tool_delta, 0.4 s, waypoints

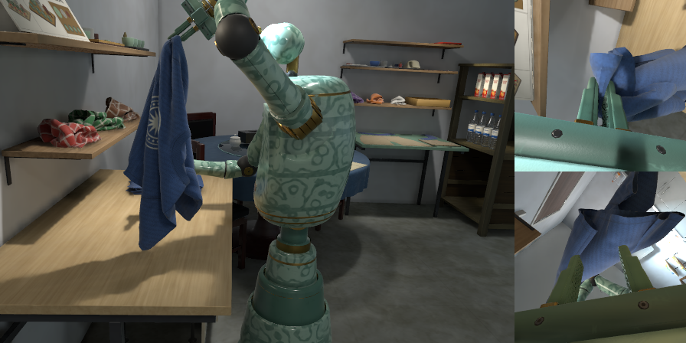R -309 380 1351, -1 -14 -99, 58 81 -12, 45. L -230 -58 1127, -76 64 -3, 64 77 4, 7. Base. Camera 1397, 1 26 97, 100 -5 0

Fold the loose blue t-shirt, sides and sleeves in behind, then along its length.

R495502525521492476500 L510495482500500500499 B500500500
